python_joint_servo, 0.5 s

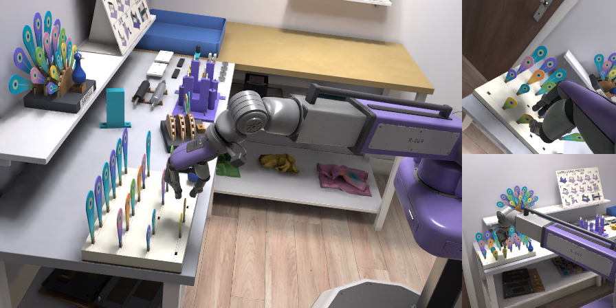R joints -26 101 135 -18 -69 20, 702 266 82, -1 -11 -99, 100 9 -2, 15, tips 15 33 122, 23 63 123, 6 63 123, -8 31 78, -18 33 70. Torso joints 493. Base. Camera 611 1123 698, 1 -86 -51, -99 -7 11
arm.servo_j([-0.449, 1.769, 0.135, -0.312, -1.209, 0.348])
arm.gripper.move(0.015)
arm.move_thumb(0.015, 0.033, 0.122)
arm.move_index(0.023, 0.063, 0.123)
arm.move_middle(0.006, 0.063, 0.123)
arm.move_ring(-0.008, 0.031, 0.078)
arm.move_little(-0.018, 0.033, 0.070)
torso.move(0.493)
base.move(0.000, 0.000, 0.000)

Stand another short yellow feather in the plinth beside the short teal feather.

arm.servo_j([-0.448, 1.738, 0.131, -0.315, -1.180, 0.357])
arm.gripper.move(0.012)
arm.move_thumb(0.015, 0.035, 0.122)
arm.move_index(0.023, 0.060, 0.123)
arm.move_middle(0.006, 0.060, 0.123)
arm.move_ring(-0.008, 0.031, 0.077)
